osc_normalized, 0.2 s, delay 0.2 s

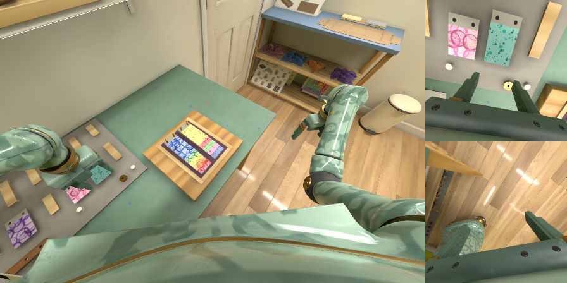R 439 -457 15, 0 0 -100, 0 -100 0, 110. L 323 350 72, 0 0 -100, 70 -71 0, 65. Base. Camera 143 -7 532, 51 -6 -86, -11 -99 0

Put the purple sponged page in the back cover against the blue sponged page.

[0.000, 0.000, 0.000, 0.000, 0.000, 0.000, -1.00, -0.140, 0.270, -0.023, 0.000, 0.000, 0.000, -0.18, 0.000, 0.000, 0.000]
